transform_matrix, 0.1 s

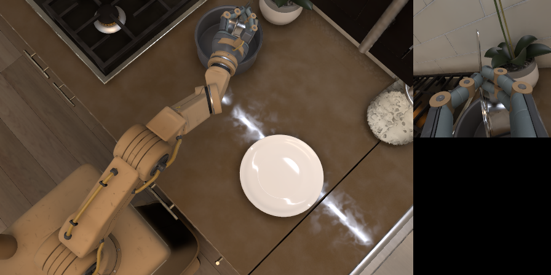R 648 161 189, 89 45 -8, 40 -85 -35, 0, tips 0 -6 121, 10 5 123, -10 5 123. Camera 238 -154 985, 19 20 -96, 73 -69 0
matrix: 0.224 0.395 0.891 0.648 -0.281 -0.849 0.447 0.161 0.933 -0.350 -0.079 0.189; gripper: 0.000; thumb: 0.000 -0.006 0.121; index: 0.010 0.005 0.123; middle: -0.010 0.005 0.123

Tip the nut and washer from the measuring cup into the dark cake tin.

matrix: 0.126 0.424 0.897 0.641 -0.164 -0.883 0.440 0.170 0.978 -0.203 -0.042 0.181; thumb: 0.000 0.014 0.110; index: 0.010 -0.012 0.114; middle: -0.010 -0.012 0.113
